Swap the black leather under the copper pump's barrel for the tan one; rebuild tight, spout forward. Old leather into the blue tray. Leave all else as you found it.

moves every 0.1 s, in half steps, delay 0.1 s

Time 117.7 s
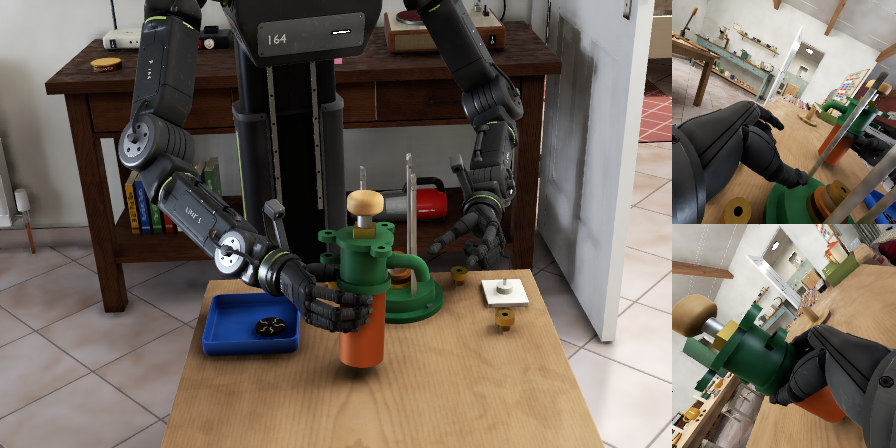C525 R505630481599501486486501401049t504509605i516570607m502572605r489574602l477575591e425615571 L538642520427531440442517580045t513500604i513422605m505463562r491466556l482467550e571624638

R501368504 L524500489534508469500t500493501i500506501e580426446
R501370504 L535510463532510470500t501480500i501519500m500500498r500500498l500500498e571414415
R501376504 L543516441531512468500t500496500i500504500m500501500r500501500l500501500
R499376506 L547518433530512470500t500499499i500501499m500500501r500500501
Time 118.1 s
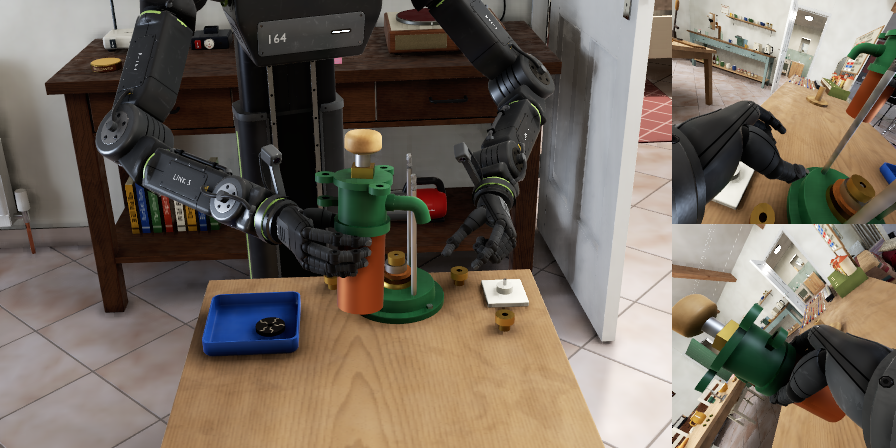C525 R505611481599501485485500401049t504510605i516570607m502572605r489574602l477576591e417610568 L542643518431554451448511585028t513489605i513434606m505463561r491466555l482467549e583614632

R499374506 L549518432530512470500t499502499i499501499m500500501r500500501l500500501
R499376508 L547518433528512471500t499500500i500504500
R503380520499498498500e474440467 L542514440526510472500t500495500
R508390537499496498500e476448476 L536508449522508476500t501488499i501510499m500500499r500500499l500500499
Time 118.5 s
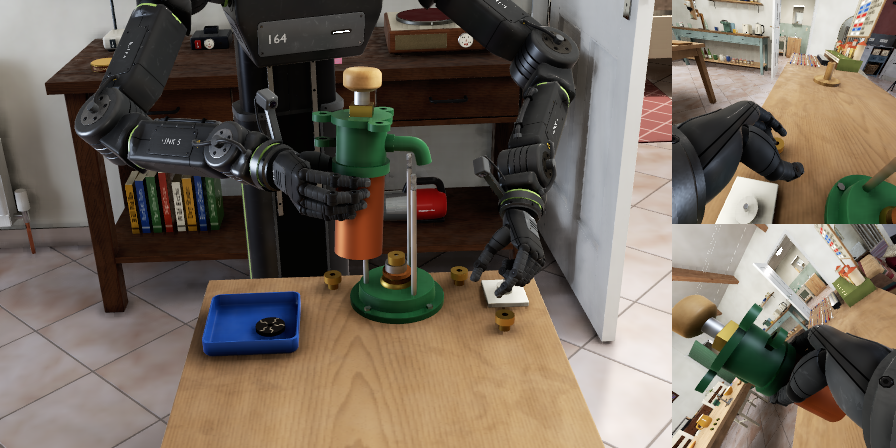C525 R505592481599500485485500401049t504510605i516570607m502572605r489574602l477576591e412602563 L550648507438571467456504590028t512490604i513435605m505463562r492466556l482467550e588597614

R516414561499494498500e479470489 L524500469515504483500t500498500i499500500m499500500r501500500l501500500
R522438581500494500500r500494500e484492502 L513496487t500500501i500498500m500500501r501500500
R528464595500492500500e489512511 Lt499503501m500500501r500500501
R530480601498492501500e493522518 Lt500501500i500498500r499500500
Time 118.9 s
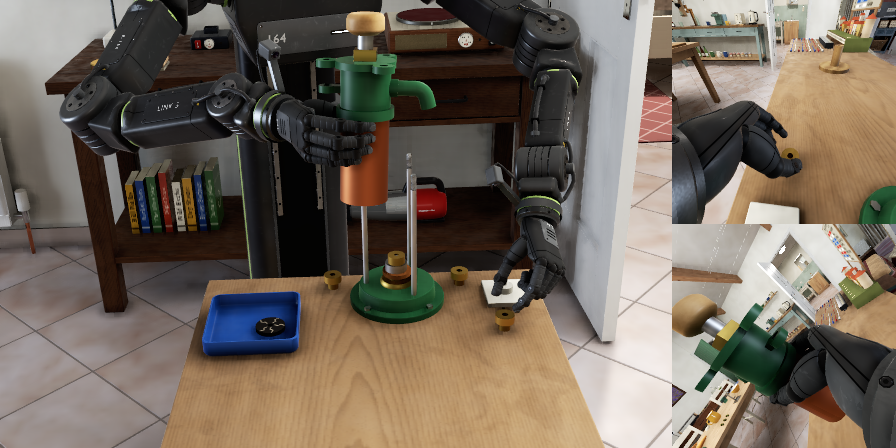C525 R508579490599500488488501401049t504510605i516570607m502572605r489574602l477576591e408597561 L555650501444579475459500591023t513486605i513436605m505463562r492466555l483467550e585587602

R530488601497490500500e497528520
R530492601497490500500e501530522
R530494601499490498500e503528520
R528494602499490498500e506528521
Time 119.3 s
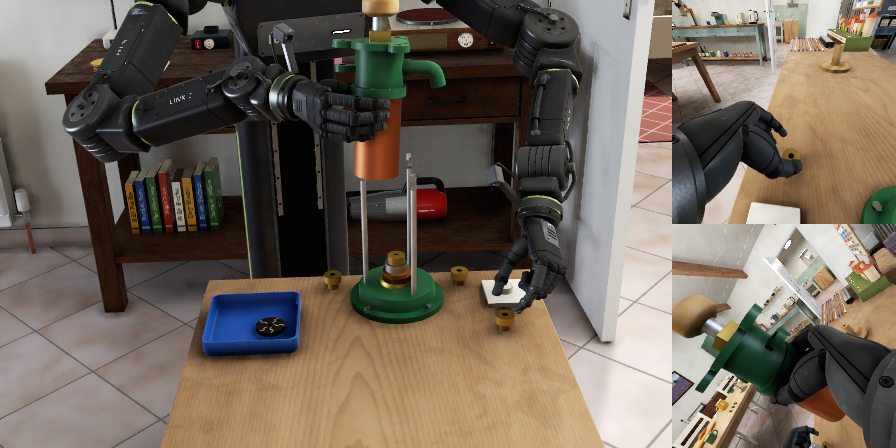C525 R513578507600500493493500400049t504510605i516570607m502572605r489574602l477576591e407601564 L555650501444579475459500591024t513486604i513435605m505463563r491466556l483467550e585587602

R528494595499492498500e508524517
R524494583500492500500
R516494556
hold
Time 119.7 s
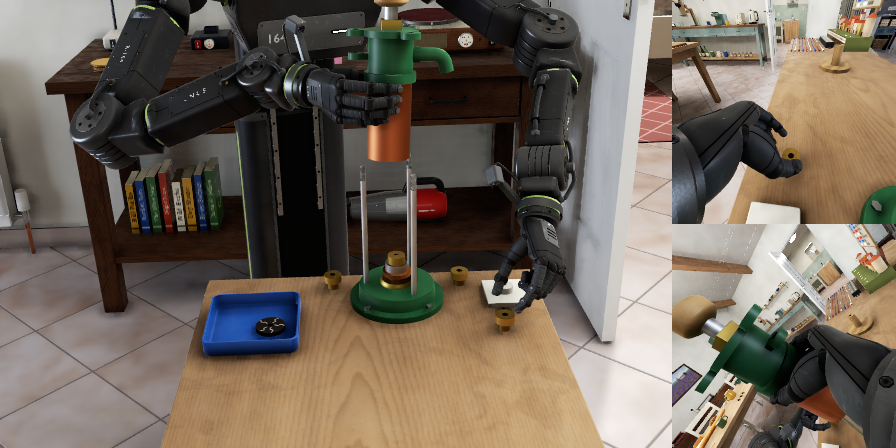C525 R517578521600500497497500400049t504510605i516570607m502572605r489574602l477576591e408606568 L555650501444579475459500591024t513486604i513435605m505463563r491466556l483467550e585587602

R501494512
hold
hold
hold
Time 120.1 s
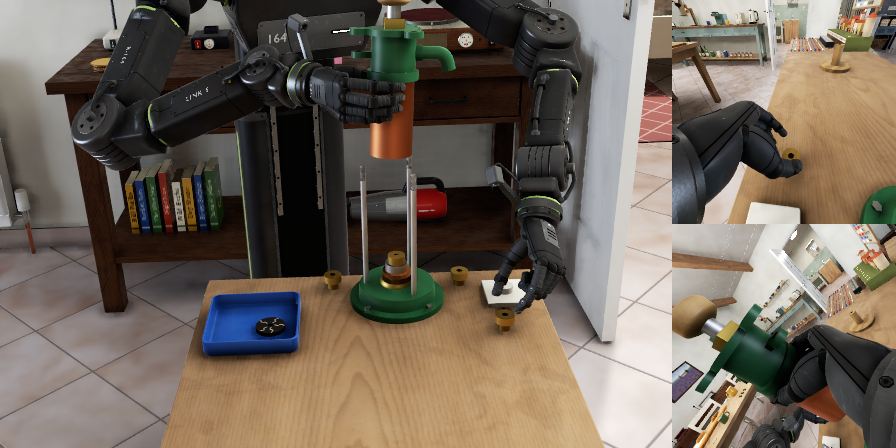C525 R518579523600500498498500400049t504510605i516570607m502572605r489574602l477576591e408607568 L555650501444579475459500591024t513486604i513435605m505463563r491466556l483467550e585587602

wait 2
R498492507
L496494508
R499490508 L495494509
R498490507
hold
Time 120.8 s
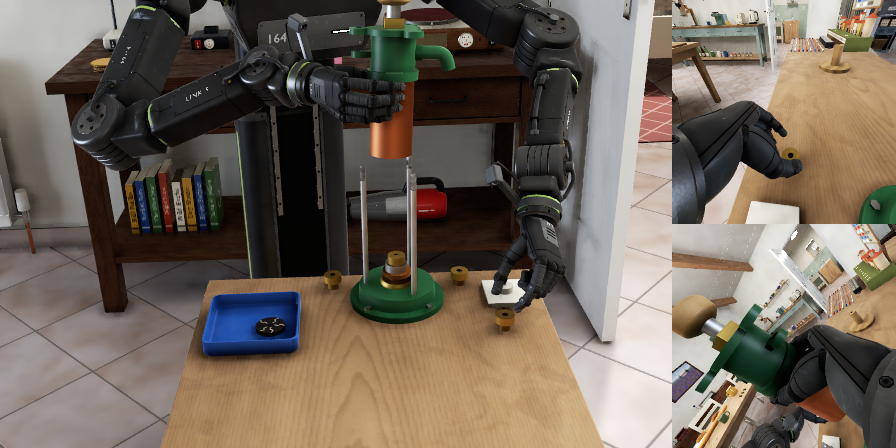C525 R518579524600500498498500400049t504510605i516570607m502572605r489574602l477576591e408607569 L554649501444579475459500591024t513486604i513435605m505463563r491466556l483467550e585587602

L496496505
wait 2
R500496503503500498500 L498504504
R501500504512502493500 L498516504
R502510503517502492500 L498526504
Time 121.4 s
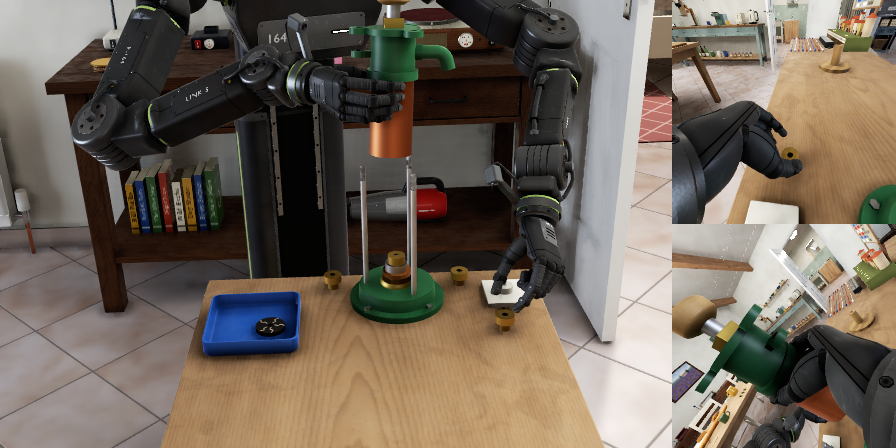C525 R518579524600500498498501400049t504510605i516570607m502572605r489574602l477576591e408607569 L554650501444579475459500591024t513486604i513435605m505463563r491466556l483467550e585587602

R502522503517502492500 L496528505
R501536502514502495500 L498524504
R500550503 L496520505t500499500
R498558504e500528530 L496512505t500495500i500506500
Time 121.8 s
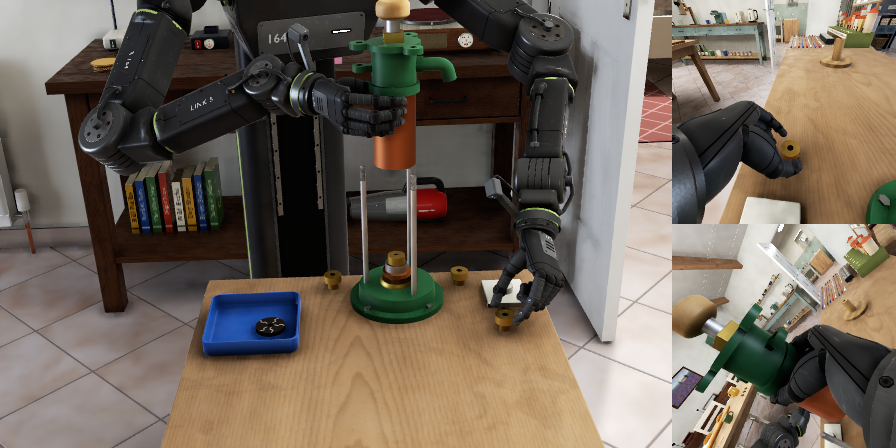C525 R518584523600496496497511401049t504510605i516570607m502572605r489574602l477576591e409610571 L555655501444579475459500591024t513486604i513435605m505463563r491466556l483467550e583589601

R499564506e500528533 L496506505i500510500
R499564506e502528532 Lt500495500i500505500
R499564506e504528532 Lt500496500i500505500
R498564504e506526534 Lt500496500i500503500
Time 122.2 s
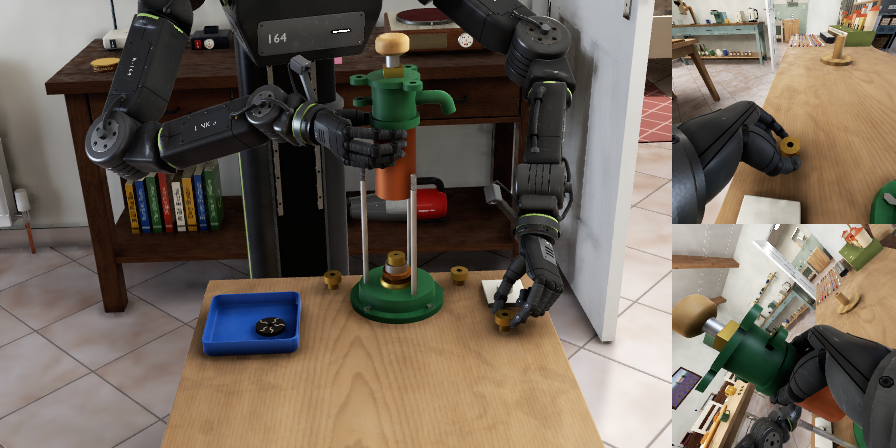C525 R518597523600496496496511401049t504510605i516571607m502572605r489574602l477576591e410617579 L554657501444579475459500591015t513480604i513442605m505463563r491466556l483467550e582590601

R499562506e507524532 Lt500496500
R498558504e510522530 Lt500491498i501510497m500500499l500500499
R498550504e510520525 Lt502475491i504526489m500500497r500500498l500500498
R498540504e510516520 Lt504464482i507536480
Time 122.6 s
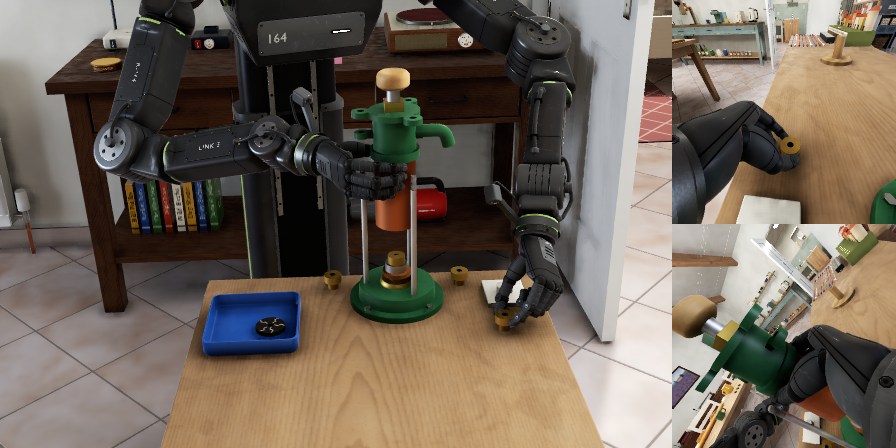C525 R518607523600496496497511401049t504510605i516571607m502572605r489574602l477576591e411620583 L554657501444579475459500591012t513478604i513445605m505463562r491466555l482467550e582590601

R499532506e509512515 Lt504468485i505532484m500500497r500500497l501500498
R499522506e507508509 L498484507t506468485i504532483m500500497l501500498
Re504502502 L498466507t506471487i504530485r500500498
L496442505498502501500t506475490i504526488m500500497r500500498l500500498
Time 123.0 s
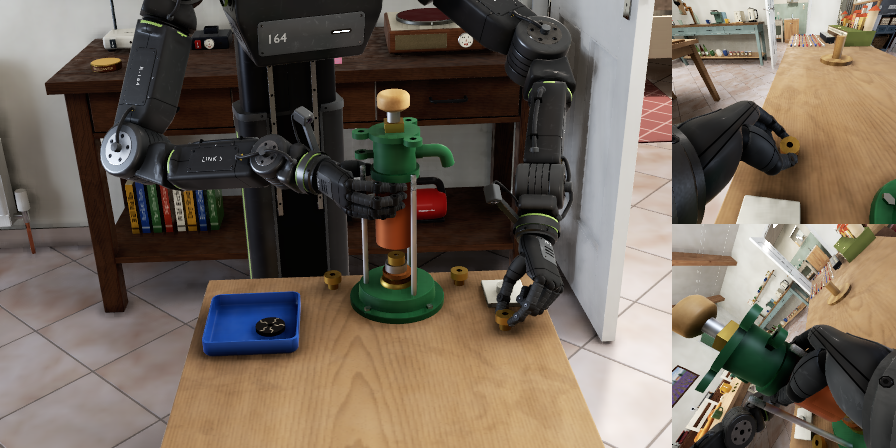C525 R518614523600496496496511401049t504510605i516571607m502572605r489574602l477576591e412623588 L554655501444579475459500591009t512476604i513445605m505463558r492467552l483467547e583590601

L498418504498508501500t504481493i503520492r500500498l500500498e528456504
R498492504 L496398505500514500500t503486496i502515495m500500497r500500498e531444501
L498382504500522500500t502490497i502511497r500500498l500500498e531440501
L496372505500526500500t502492498i501509498m500500498r500499498e527446502
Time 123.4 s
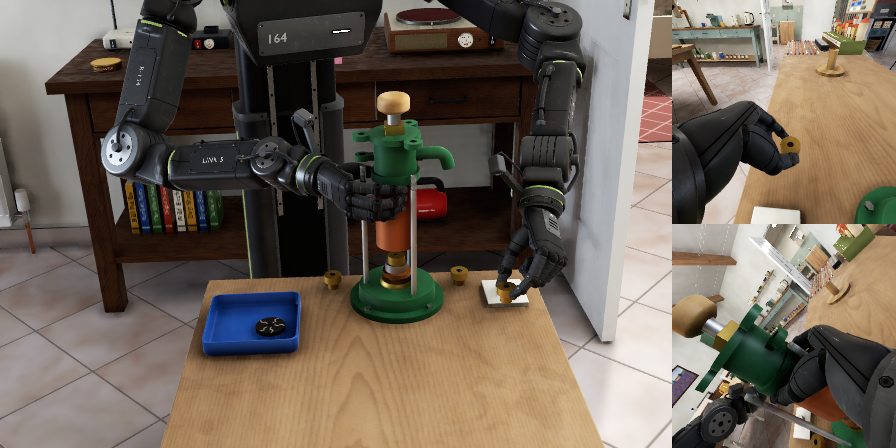C525 R518614523600496496496511401049t504510605i516571607m502572605r489574602l477576591e412623588 L555643501443579477463500593011t513477604i513445605m505463555r492467550l482467545e586584602

L495366504500530500500m500499498l500499498e520454503
L494362505500532500500t501486497i501514496r500499499e513460500
L491362507500536500500t501483495i502518494r500499499e506460495
L484374512498540501500t502481494i503519493l500499499e499466486
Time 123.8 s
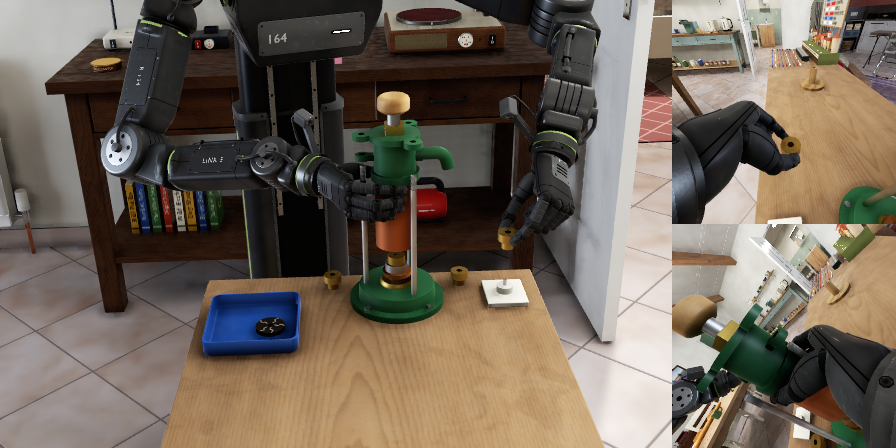C525 R518614523600496496496511401049t504510605i516571607m502572605r489574602l477576591e412623588 L554620501440579488480500598011t514478604i513445605m505462553r492466548l482466543e591574603

L473392518498544501500t501483495i503517494r500499499
L466414524498546501500t501485496i502515495
L458434527500546500500t501486496r500499499
L458452527500542500500t501487496i502514495
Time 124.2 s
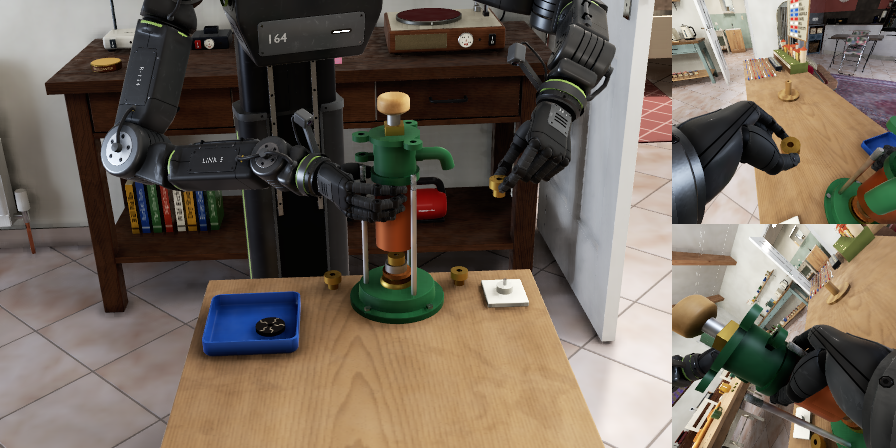C525 R518614523600496496496511401049t504510605i516571607m502572605r489574602l477576591e412623588 L550606504439579501502500600011t513478604i513445605m505462553r492465547l482465543e591570601

L464466525501536502500t501488497i502512496
L473476518501524502500t501489497i502511497
L485486514t501485496i502513496
L492492509500506500500t502482494i503517494
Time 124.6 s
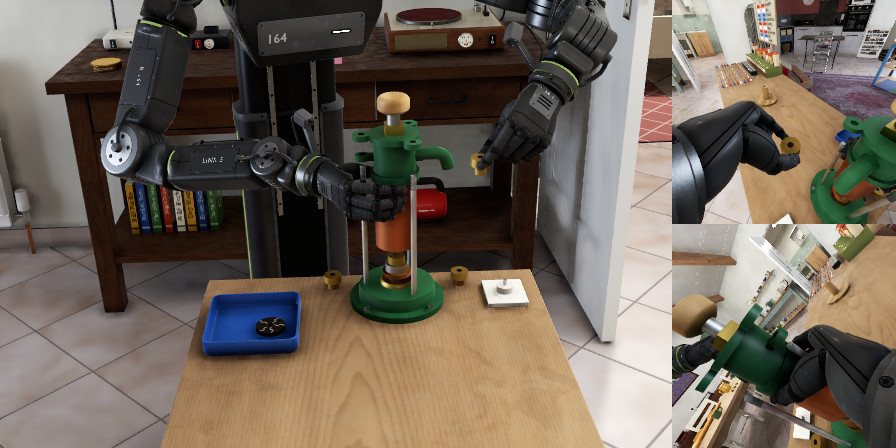C525 R518614523600496496496511401049t504510605i516571607m502572605r489574602l477576591e412623588 L545601507440579513520500598012t513478604i513445605m505462553r492464547l482465542e589569599

hold
Lt501482495i503518494
Li503519494
hold
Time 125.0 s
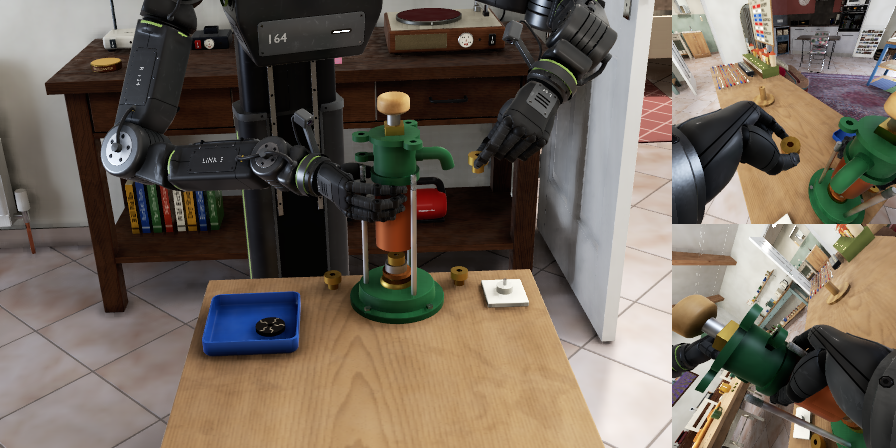C525 R518614523600496496496511401049t504510605i516571607m502572605r489574602l477576591e412623588 L545600508440579514522500598011t513477604i513445605m505462553r492464547l482465542e589569598

Li503517494
Lt501488497i501512496
R500498503 Lt501491498i500509497
R500504503 Lt502493498i500507498l500500501
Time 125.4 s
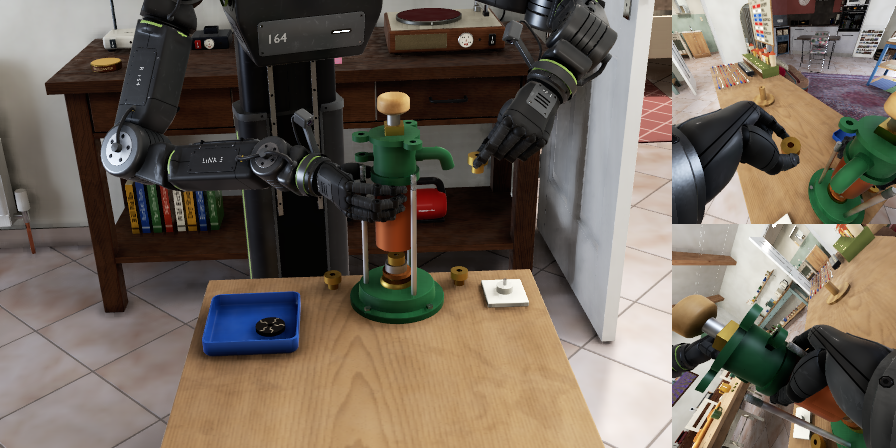C525 R518614523600496496496511401049t504510605i516571607m502572605r489574602l477576591e412623588 L545600508440579514522500598012t513478604i513445605m505462553r492464547l482465542e589569598

R500510503 Lt502494499i501506499m500500501r500500501
R498510504 Lt501494499m500501502r500500502l501500502
R498512504 Lt500490498i501510498
R498512504 Li501511497m500500501r499500500l501500500
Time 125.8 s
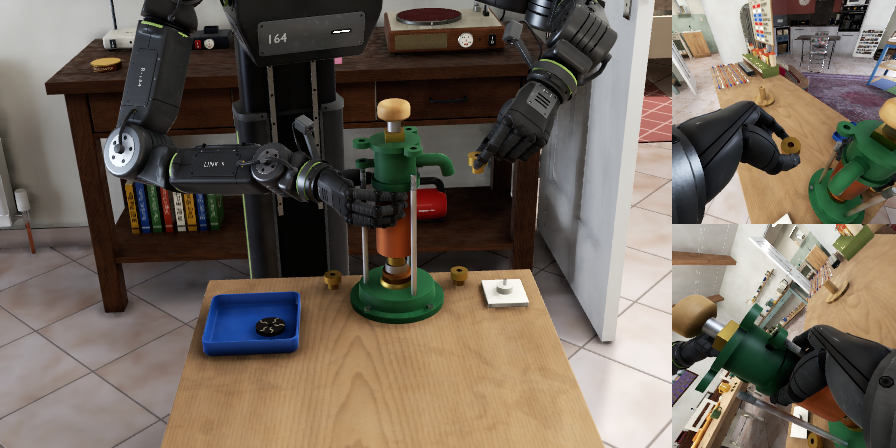C525 R518617523600496496496511401049t504510605i516571607m502572605r489574602l477576591e413624589 L545600508440579514522500598012t513478605i513445606m505463554r492464548l482465544e589569598

R499514506 Lt501492498i501508497m500499500
R499514506 Lt501494499i501506498
R498514504 Lt501496499i501505499m500500501r500501501l500501501
R498512504 Lt501493499i501507499m500501502r500501502l500501502
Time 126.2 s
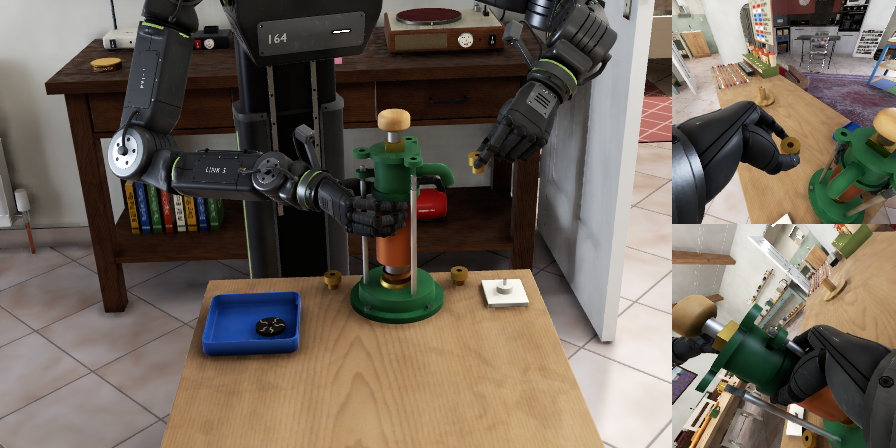C525 R518620523600496496496511401049t504510605i516571607m502572605r489574602l477576591e414625591 L545600508440579514522500598012t513478605i513445605m505462554r491464548l482465544e589569598

R497514502498500501500 Lt501488497i502512497
R500514503 Lt501485496i502515495m500500499r500499499l500499500
R500514503 Lt501489497i502512496l500499498
R500514503 Lt500492498i501509498
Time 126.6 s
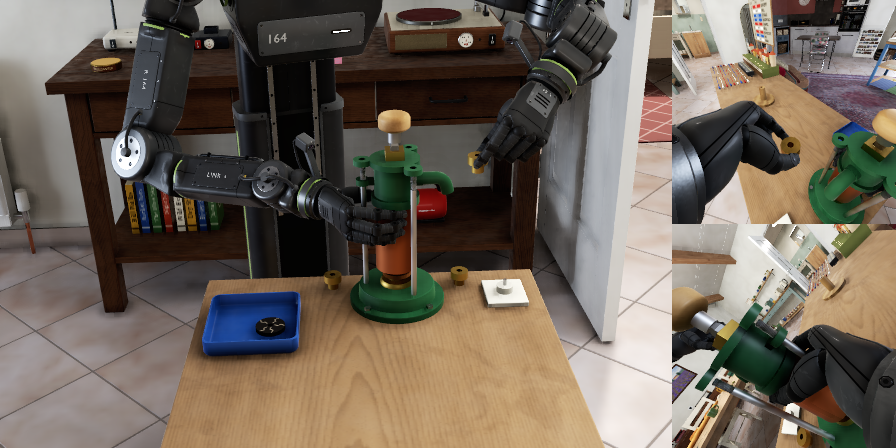C525 R518624523600496496497511401049t505510605i516571607m503572605r489574602l477576591e415626592 L545600508440579514522500598011t513478605i513445605m506463555r491465549l482466545e589569598

R498514504t509540490 Lt500493498i501507498
R498514504 Lt501492498i501508498l501500500
R498514504
R500514503 Lt501491498
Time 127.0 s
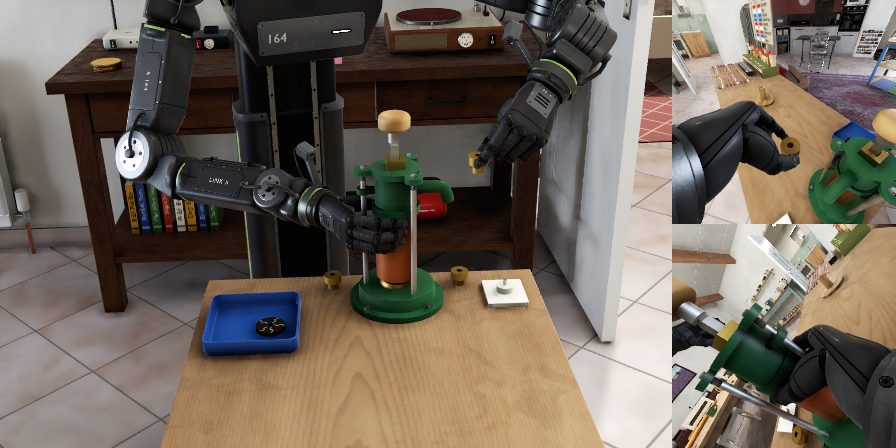C525 R518627523600496496497511401049t504510605i516571607m502572605r489574602l477576591e416627594 L545600508440579514522500598012t513478604i513445605m506463554r491464548l482465543e589569598

R500512503 Lt501489497i502510497r500500499
R500512503 Li502511497m500499499l500500499
R498506504
R498500504 Lt501487497i501513496
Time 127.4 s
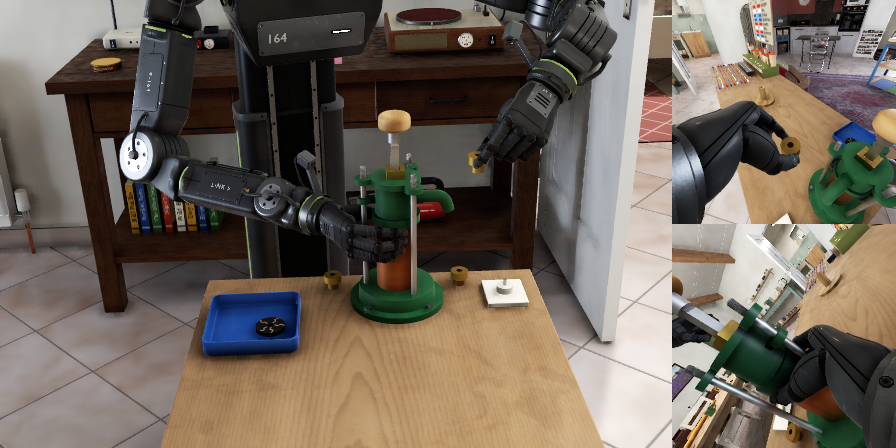C525 R518630523600496496497511401049t504510605i516571607m503572605r489574602l477576591e417628595 L545600508440579514522500598012t513478604i513445606m506462554r491464548l482465543e589569598

Lt502485496i502514495
Li502515495
Li502514496
Li502515496
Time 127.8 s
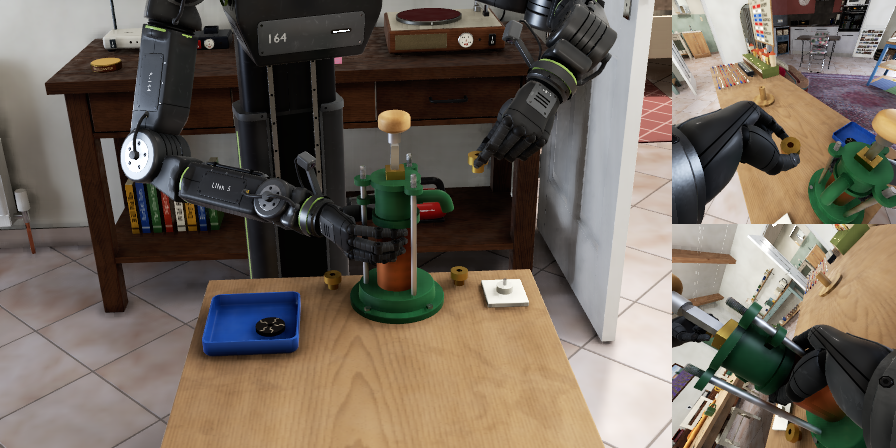C525 R518630523600496496497510401049t505510605i517571607m503572605r489574602l478576591e418628596 L545600508440579514522500598012t513478604i513446605m506462553r491464547l482465543e588569598

L485496507500504500500t501484496i503515495
L465496510500510500500t501486496
L439496516500520500500t501489497i502512496r500499499
Rt507540489 L421496518500526500500t500491498i500509498
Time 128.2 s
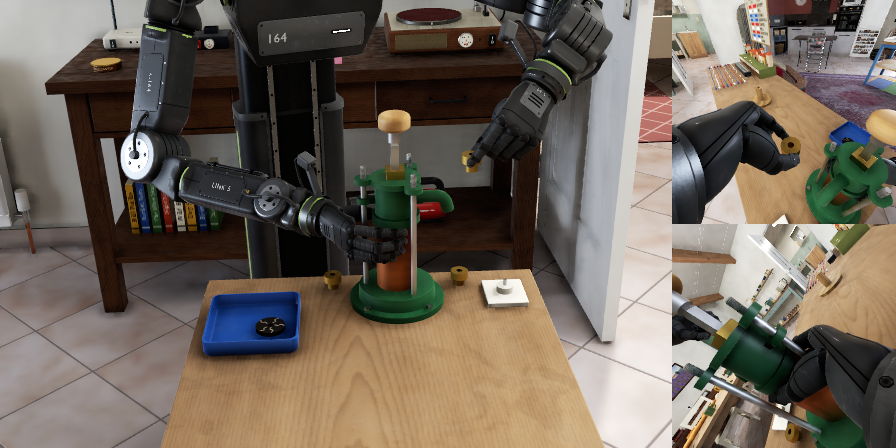C525 R518631523600496496497510401049t506510605i517571607m503572605r489574602l478576591e418628596 L542600508440579516525500597012t513478604i514446605m506462553r491464547l482465543e588569598

L415498520498526501500i500508498
L420498521498524501500t501490497i501510497e473498475
L435502520500518500500t501491498i501509497e479500483
L453504518t501494499i501507498r500501501l500500501
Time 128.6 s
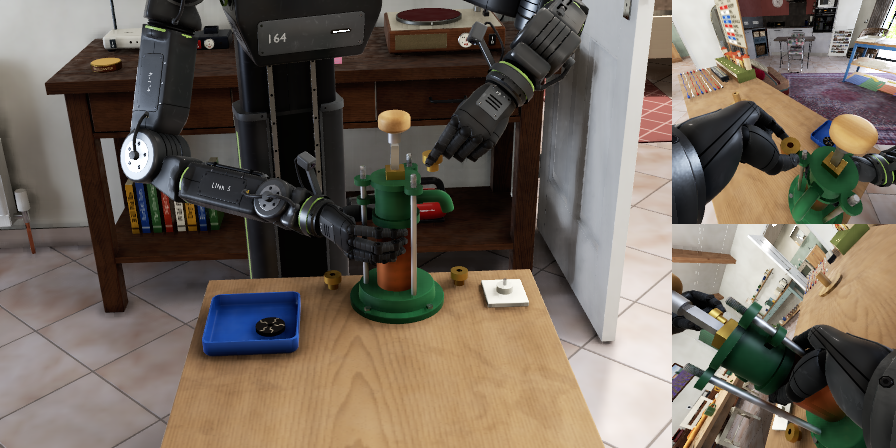C525 R518631523600496496497510401049t505510605i517571607m503572605r489574602l478576591e418628596 L529600511443579524539500592012t513478604i512445606m506462553r492464547l482465543e584570594

L470506513t501492498i501508498m500501501
Lt501487497i502512497
Lt502482495i503516495
L498498504m500500499
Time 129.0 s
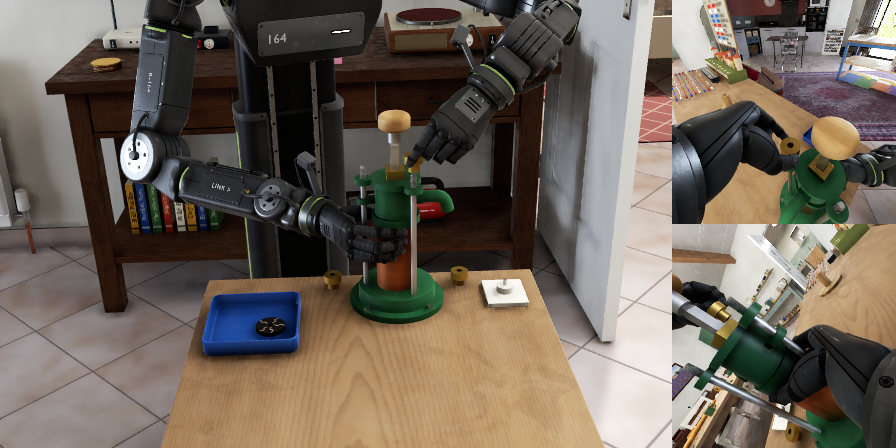C525 R518631523600496496497510401049t505510605i517571607m503572605r489574602l478576591e418628596 L524601513444579526542500591011t513478604i513445606m506463554r492465548l482465543e583570593

Rt506540489r501494500 Lt501485496r500499499
Lt501487496i501514495l500500499
Lt501488497i501513496
Lt502489498i501512497
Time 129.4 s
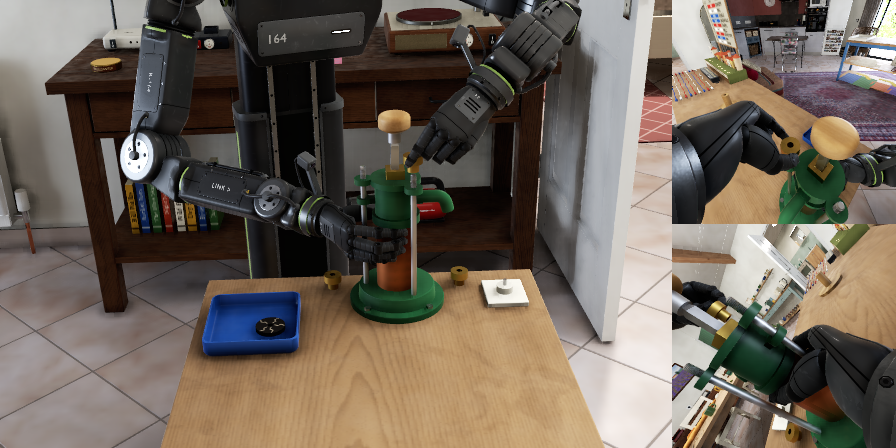C525 R518631524600496496497510401049t505510605i517571607m503572605r490575602l478576591e418628596 L524601513444579526542500591011t512478604i513446605m506463553r492464547l481465543e583571593

Li502511497
hold
L501498502t501491498i502509498
L500500500t501493498i501507498m500500501r500500501l501500501
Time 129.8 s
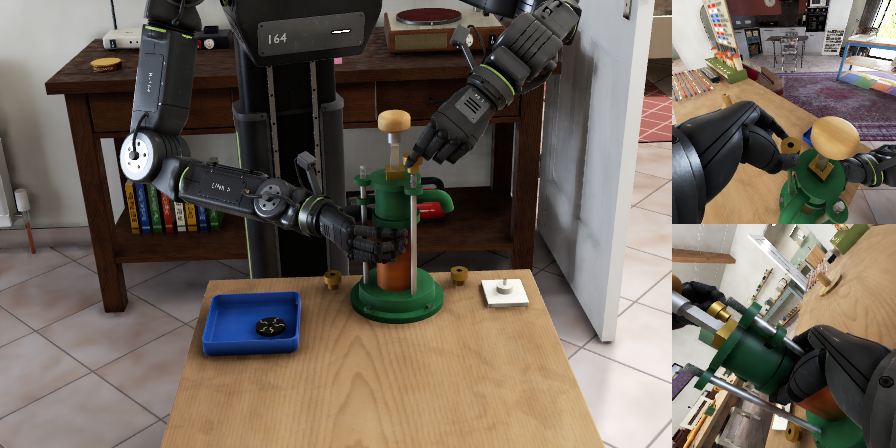C525 R518631524600496496497510401049t505510605i517571607m503572605r490575602l478576591e418628596 L524601513444579526542500591011t513478605i513445606m506463553r492464547l481465542e583571593

Lt500495499i500506499m500500502r500501502l501500502
Lt500496499i500505499m500500503r500501503
Lt500496499i500504499m500500504r500501503l500501503
Lt501497499r500501503
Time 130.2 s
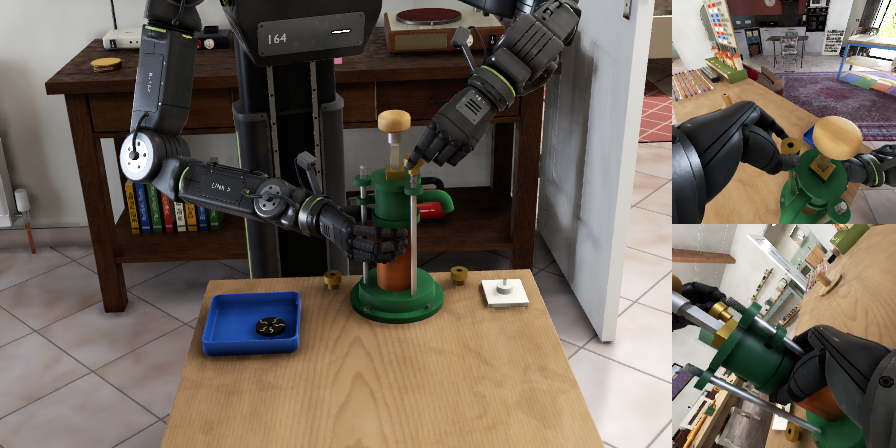C525 R518631524600496496497510401049t505510605i517571607m503572605r490575602l478576591e418628596 L524602513444579526541500591012t513479605i512445606m506463555r492465549l482465544e583571593

Li501503499m500500503l500501503
L500498503498500501500m500500503r500501502
Rt505540489l500496501 L499500506496500505500t500492498i501507498m500500502
L500502507496500508500t501488497i502512496m500500499r500500499l501500499
L500506507t501481495i503519494m500500497
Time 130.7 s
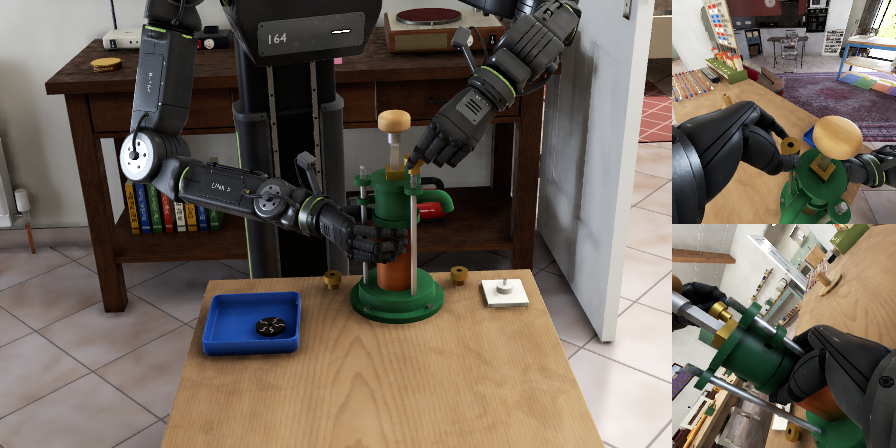C525 R518631524600496496497510401049t505510605i517571607m503572605r490575602l478576591e418628596 L524602513443578525542501591012t513479604i513445606m506463559r492466552l482467547e583571593

L501508504t502475491i504525490r500500498l501499498
L498512504t503472489i504527488m500500497r500500498l500500498
L497512502t503476491i503524490r500500498l500500498
L497512502t504480494i502520493m500500498r500500498l500500498
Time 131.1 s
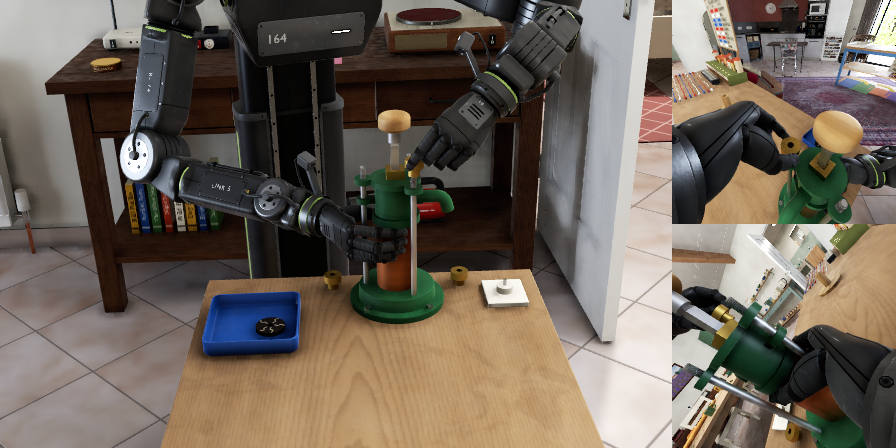C525 R518631524600496496497511401049t505510605i517571607m503572605r490575602l478576591e418628596 L524603513441577525541503591010t512477604i514446605m506463556r492466550l482466546e583573594

L500512503t503484495i501517494m500500498r500499498
L500510503t503488497i500512496m500499498l500499499
Lt502491498i499510497l500499499
Lt502493499i501507498r499499499
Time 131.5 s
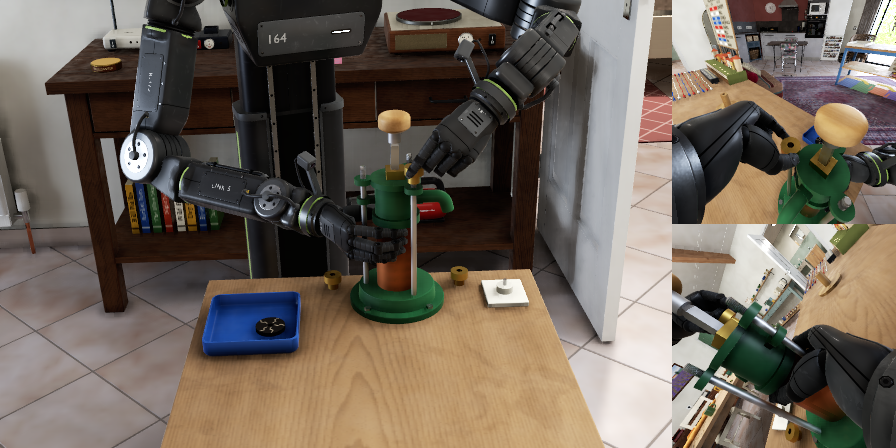C525 R518631524600496496497511401049t505510605i517571607m503572605r490575602l478576591e418628596 L524606513441577525542503591011t513478604i513446606m506463553r492465548l482466544e583574594

Lt501494499i501506499m500500501r499499500l500500501
Lt501495499i501504499m500501503r500500502
Lt500496499i500504499m500501504r500501503l500501502
R500492503 Lt500497499i500504499m500501504r500501503l501501503
Lr500501503
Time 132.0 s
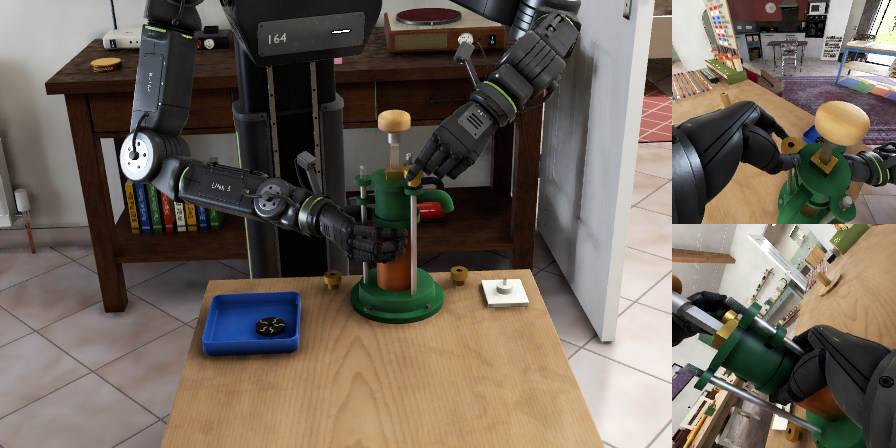C525 R518631524600496496497511401049t505510605i517571607m503572605r490575602l478576591e418628596 L524606513441577525542503591012t514478605i513444606m506463555r492465549l482466544e583575594

Lm499500502
R500494503 Ll500500501
R500492503500500500500
hold
hold
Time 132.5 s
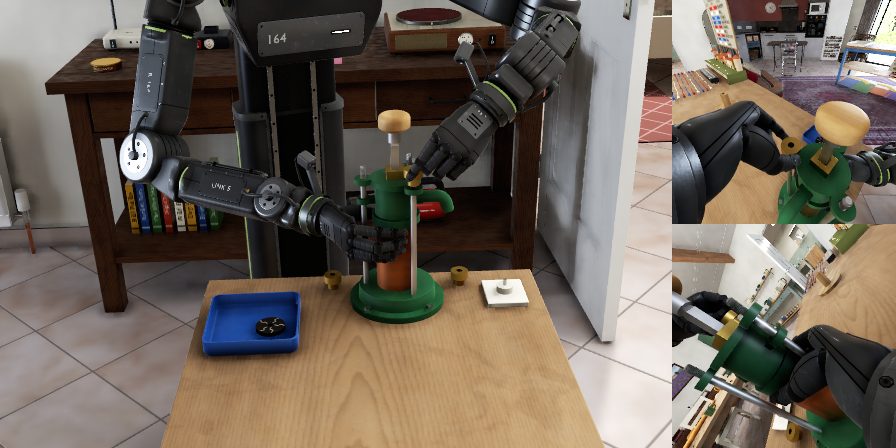C525 R518630523600497496496511401048t504510605i516571607m503572605r490575602l478576591e417628595 L524606513441577525542503591012t513479604i512445606m505463558r492466552l482466547e583575594

hold
R500492503500500500500
hold
hold
hold
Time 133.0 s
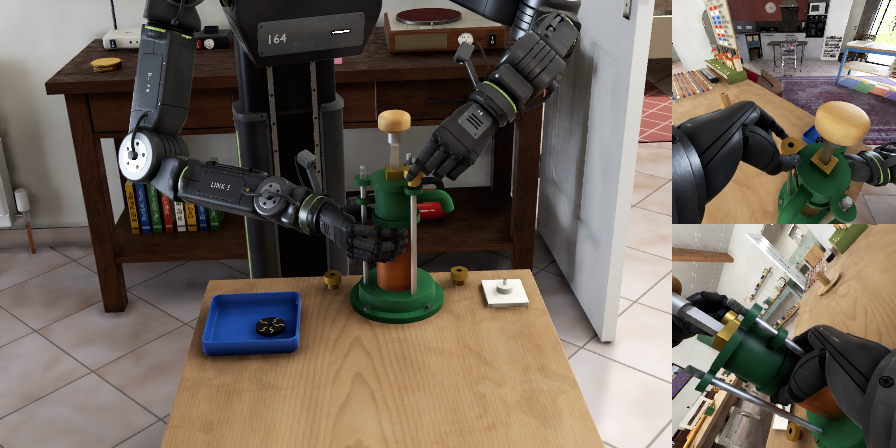C525 R518630523600497496496512401048t503510605i516571607m503572605r490575603l478576591e417628595 L524606513441577525541503591012t513479604i512445606m505463558r492466552l482466547e583575594

hold
R500498503t504523497i500491500m501491499r500497500l500498501 Lt499498500i500502500
Rt500502500i500499500m500499500r500499500l500499500 Lt500499500i500501500
Rt500499500i500501500m500501500r500501500l500501500 Lt500501500i500499500
Rt500499500i501501500m500501500r500502500l500502500 Lt500502500i500498500
Rt500499501i501502501m500502500r500502500l500503499 Lt500503500i500498500
Rt500498501i501502501m500502500r500503500 Lt500503500i500497500
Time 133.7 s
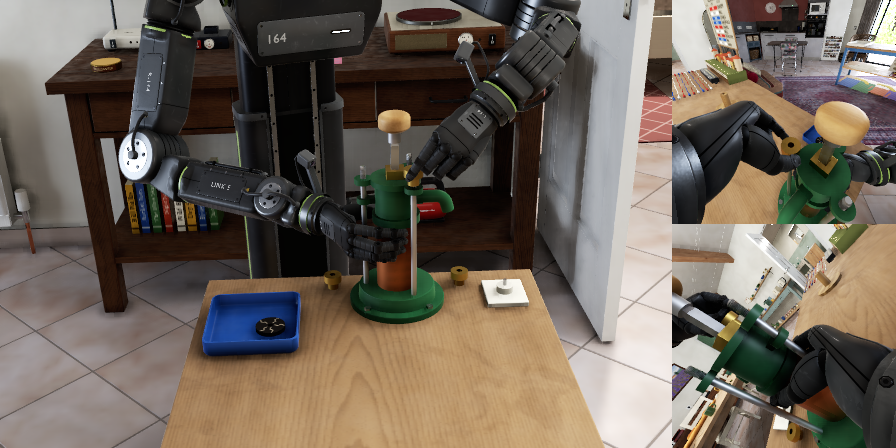C525 R518630523600496496497512401053t503507604i515573607m503574605r490576602l477578590e417628595 L524606513441577524541503591014t513480605i512443606m505463558r492466552l482466547e583575594

Rm500503500l500502499 Li500496500m500500501r500500501l500500501
Ri501499500m500502500 Lt500501500m500500502r500500502
Rm500501500 Lm500500503l500501502
Li500500499m500500502r500500502l500500501
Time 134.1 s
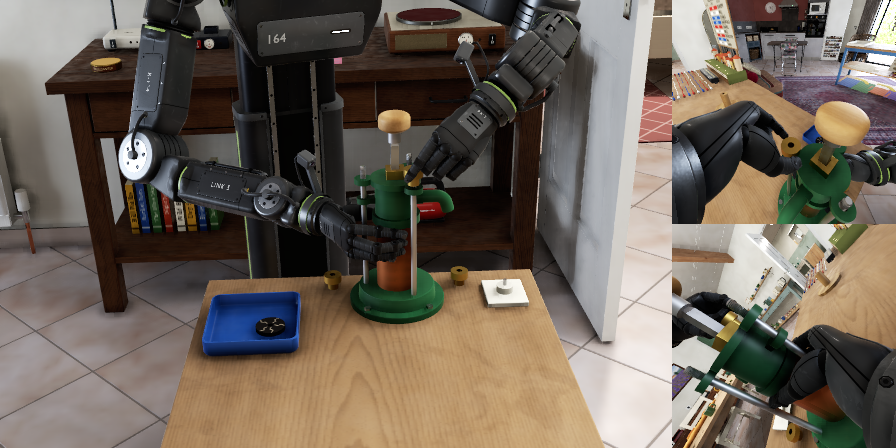C525 R518630523600496496496512401059t502505605i515576608m503577605r490579603l478579590e417628595 L524606513441577525541503591019t513483605i513439606m505463559r492466553l482467548e583575594

R491500505t505494500i502506499m500507500r500506500l499506497 L504498502m500500502l500500501
R475502507497500500500t509490499i503511497m501508500 L518498497500500497500l501500501
R452504507t510490499i503514496 L528496491501500494500
R426504506t507493499i502511497 L534496489502500493500
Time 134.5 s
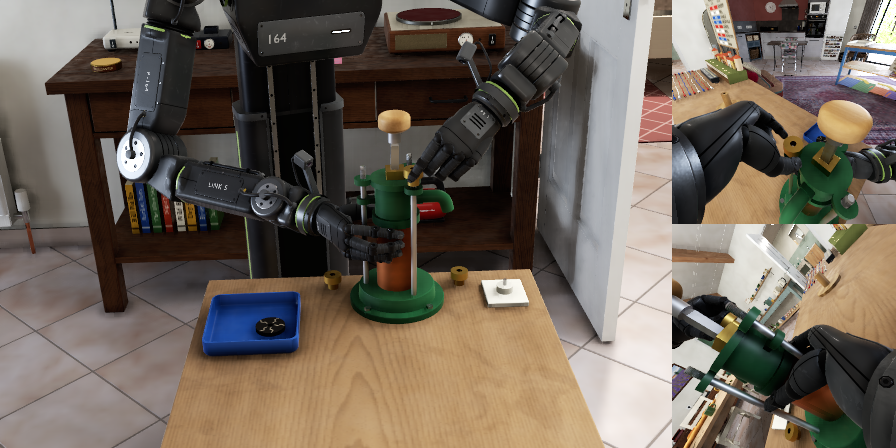C525 R516630524600496496497511401072t508498605i517582606m503583605r490584603l478582589e416628595 L526606513441577525542502591019t513483605i513439605m505463562r492466555l482467550e583575594

R410504504t503497500i500505499 L527496489
R400500504t500499500i499500500 L518496494
R414500506i499496501 L506498498500500497500
R445498504i500497501 L501498502
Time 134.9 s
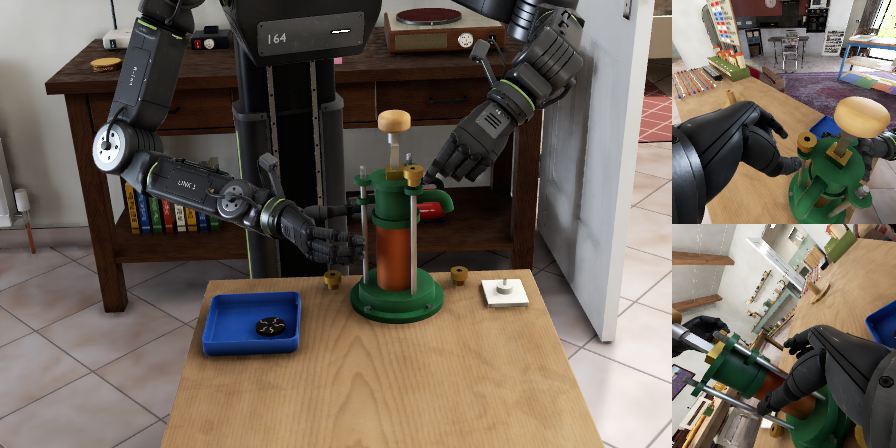C525 R502631524600497496496511401080t513493604i518587605m504585605r490585603l477582589e405625598 L530606511443578526542500591019t513483605i513439605m505463562r492466555l483467550e582573593

R477498503
Ri500499500l499502499
R498500501 Lt500495500i500504500
hold
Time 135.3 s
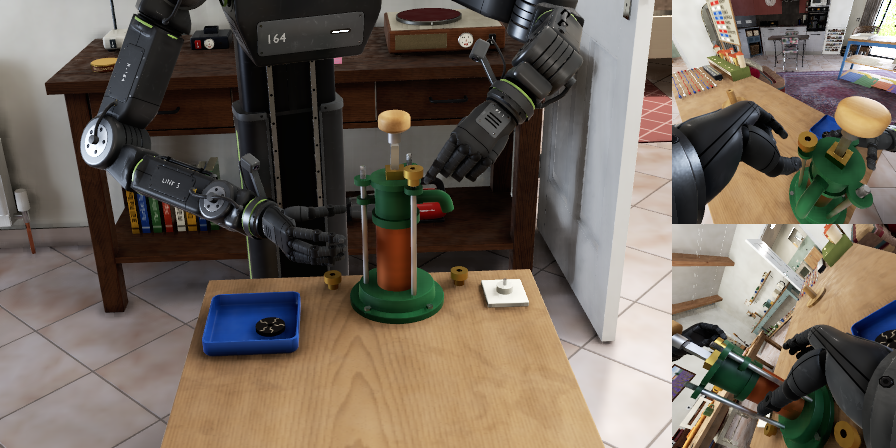C525 R497631524600496496496511401078t512494604i518584606m504585605r490585603l477582589e400624600 L530606511444579526542500591018t513482605i513440605m505463562r492466555l483467550e581573593

L500498503t500495500
Lt500499500i500500501
Lt500489497i501510498m500500499l500500499
Lt500499500i500501500m500500501l500500501
Lt500491498i501510498m501500500l499500500
